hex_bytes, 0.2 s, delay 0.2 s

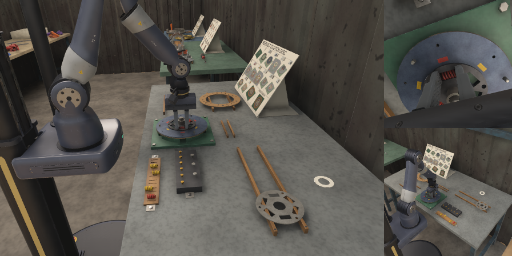R -52 444 892, 0 100 0, -100 0 -5, 26. Base. Camera 498, -1 46 89, 100 3 0

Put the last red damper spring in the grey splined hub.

7FF8017E6800800800A4D800800800
